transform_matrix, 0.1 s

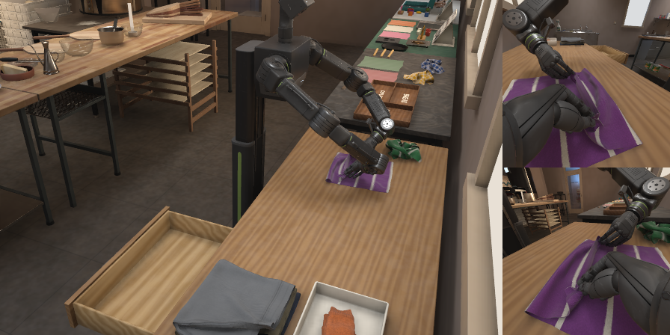R 419 -121 854, -67 -5 -74, -7 100 0, 0, tips 12 40 103, 18 45 106, 4 36 105, -10 38 102, -23 40 91. L 405 66 854, -67 -5 -74, -8 100 0, 0, tips 13 -34 105, 18 -44 106, 6 -45 107, -11 -38 102, -23 -40 92. Base. Camera 713 -1844 1836, -35 80 -49, 91 41 1
right matrix: -0.737 -0.073 -0.672 0.419 -0.055 0.997 -0.049 -0.121 0.674 0.001 -0.739 0.854; gripper: 0.000; thumb: 0.012 0.040 0.103; index: 0.018 0.045 0.106; middle: 0.004 0.036 0.105; ring: -0.010 0.038 0.102; little: -0.023 0.040 0.091
left matrix: -0.735 -0.079 -0.673 0.405 -0.059 0.997 -0.052 0.066 0.675 0.002 -0.738 0.854; gripper: 0.000; thumb: 0.013 -0.034 0.105; index: 0.018 -0.044 0.106; middle: 0.006 -0.045 0.107; ring: -0.011 -0.038 0.102; little: -0.023 -0.040 0.092
base: 0.000 0.000 0.000

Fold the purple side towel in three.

right matrix: -0.741 -0.073 -0.667 0.426 -0.053 0.997 -0.050 -0.121 0.669 -0.002 -0.743 0.854; thumb: 0.017 0.068 0.086; index: 0.016 0.023 0.096; middle: 0.005 0.029 0.099; little: -0.023 0.041 0.092
left matrix: -0.739 -0.079 -0.669 0.411 -0.059 0.997 -0.053 0.067 0.671 0.001 -0.742 0.855; thumb: 0.017 -0.069 0.086; index: 0.016 -0.023 0.096; middle: 0.004 -0.032 0.100
